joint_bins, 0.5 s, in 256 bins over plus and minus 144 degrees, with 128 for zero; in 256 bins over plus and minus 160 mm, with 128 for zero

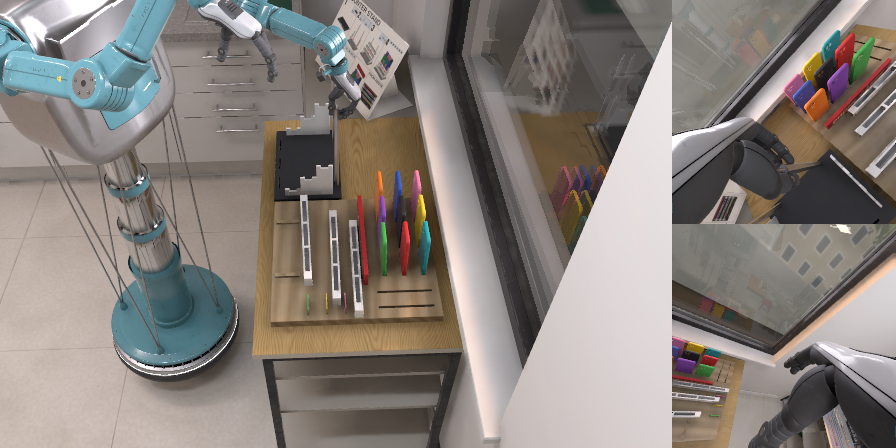R joints 93 4 -39 73 37 -115 40, 538 -73 751, 0 0 -100, 100 0 0, 96, tips 15 -12 123, 21 106 124, 4 106 125. L joints 42 39 -36 69 42 -81 38, 501 374 304, -36 -17 -92, -83 -40 40, 8, tips 15 -34 124, 21 -60 125, 4 -53 124. Torso joints 604. Base. Camera 1171 -928 1466, -31 59 -75, 89 46 0

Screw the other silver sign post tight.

128 128 128 128 128 128 128 255 128 128 128 128 128 128 128 128 128 133 128 123 122 142 132 74 0 127 126 127 128 130 128 128 130 128 128 128 128 128
